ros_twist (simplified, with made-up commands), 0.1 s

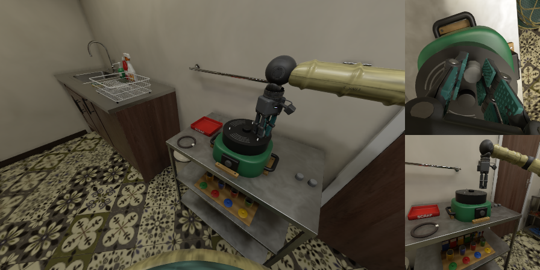R 632 -170 205, -1 -1 -100, -46 89 -1, 26. Camera 137 12 530, 79 11 -60, 14 -99 0

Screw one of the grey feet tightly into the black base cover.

twist: {linear: {x: 0.015, y: 0.093, z: -0.009}, angular: {x: -0.03, y: 0.01, z: 1.36}}
gripper: {position: 0.000}
